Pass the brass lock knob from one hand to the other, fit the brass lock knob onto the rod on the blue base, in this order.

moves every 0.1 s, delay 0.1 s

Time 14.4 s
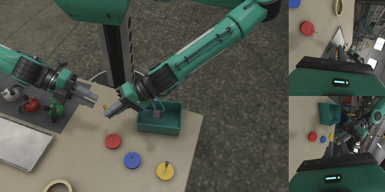C555 R460653353587543477547413516026e331608407 L468656344418550471453413484008e587594405

hold
hold
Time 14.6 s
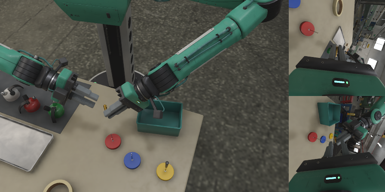C555 R460653353587543477548413516026e331608407 L468656345418550471453413484008e587594405

hold
R498498502
R498498503
hold
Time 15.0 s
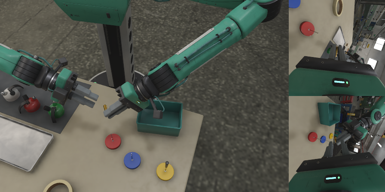C555 R460652354587543477548413516026e331608407 L468656345418550471453413484008e587594405

hold
hold
R502502500
